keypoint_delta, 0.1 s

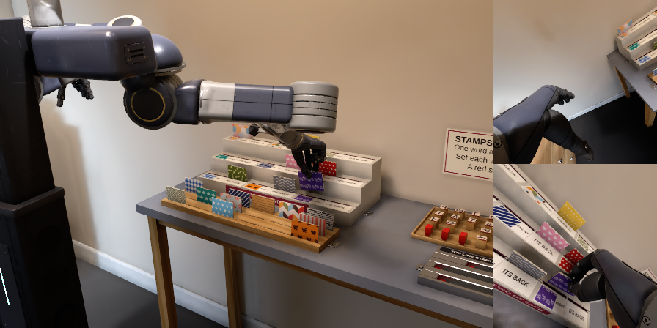R 156 475 1246, 20 98 5, 59 -17 79, 0, tips 15 40 124, 24 54 126, 7 55 125, -10 41 61, -22 40 55. L -536 270 1431, 0 100 0, -48 0 -88, 96, tips 15 12 123, 21 -106 124, 4 -106 125, -13 -107 122, -28 -104 102. Base. Camera 589, -2 33 94, 100 5 0

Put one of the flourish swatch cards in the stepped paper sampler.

R501505501504499499503499499t501505499i499498499m500499499r500500500l500500500 L500500500 B500500500
